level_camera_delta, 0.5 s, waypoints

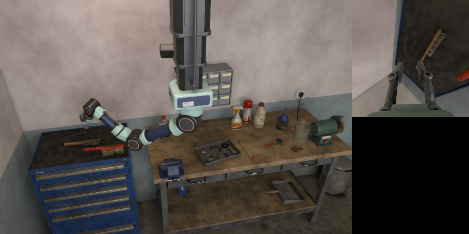R -577 929 1445, -42 77 47, 43 63 -65, 34. Base. Camera 1146, -1 53 85, 100 2 0

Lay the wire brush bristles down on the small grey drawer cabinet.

R500500500 B513500500
